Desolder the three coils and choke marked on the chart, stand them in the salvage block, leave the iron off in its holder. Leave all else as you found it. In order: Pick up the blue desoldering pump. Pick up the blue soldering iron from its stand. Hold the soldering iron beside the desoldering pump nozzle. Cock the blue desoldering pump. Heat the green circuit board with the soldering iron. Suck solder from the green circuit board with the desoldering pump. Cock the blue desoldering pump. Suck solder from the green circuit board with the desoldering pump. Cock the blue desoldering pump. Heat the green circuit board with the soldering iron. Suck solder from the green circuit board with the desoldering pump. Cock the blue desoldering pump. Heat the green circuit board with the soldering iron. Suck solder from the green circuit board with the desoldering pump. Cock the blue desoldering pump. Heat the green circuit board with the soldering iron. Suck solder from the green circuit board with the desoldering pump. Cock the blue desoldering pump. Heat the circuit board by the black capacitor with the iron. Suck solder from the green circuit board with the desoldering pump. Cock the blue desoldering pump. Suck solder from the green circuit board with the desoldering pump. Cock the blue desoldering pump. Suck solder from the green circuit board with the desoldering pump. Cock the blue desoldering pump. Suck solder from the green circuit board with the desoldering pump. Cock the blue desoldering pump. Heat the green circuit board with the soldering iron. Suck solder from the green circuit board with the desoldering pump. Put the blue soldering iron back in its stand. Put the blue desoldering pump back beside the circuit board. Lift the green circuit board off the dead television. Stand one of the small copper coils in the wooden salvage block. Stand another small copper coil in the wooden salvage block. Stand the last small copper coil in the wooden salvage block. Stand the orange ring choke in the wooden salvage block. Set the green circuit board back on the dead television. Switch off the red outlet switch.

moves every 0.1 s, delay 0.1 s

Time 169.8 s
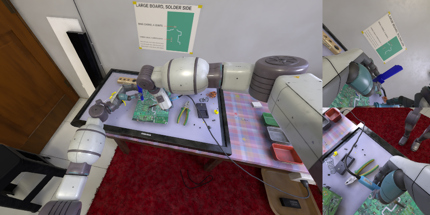C552 R509645380526570567527561426013t519542652i530575654m506577655e582563327 L465638385600499509509504401016t521457652i530419654m506422654e410648241 E500552

R525479479e532485493 L485492480496500500500m500507497
R525481466500500502500e536487490 L486492473492500500500
R515492456500502503500 L492497470487500501500e460489471
R506503449500502504500 L496501470484500501500e456485472
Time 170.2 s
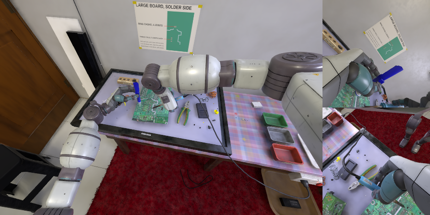C552 R517639371525570567526562426013t519542652i530574654m506577655e595559323 L460635378600500509509496401016t521457652i530420654m506423654e398646232 E500552

R501509447500503505500t502529489i499482493 L497503470483500501500
R499510445499503505500 L498503470482500501500
R499510445499503505500 L498503469482500501500
R498509444499502506500 L498503469482500501500
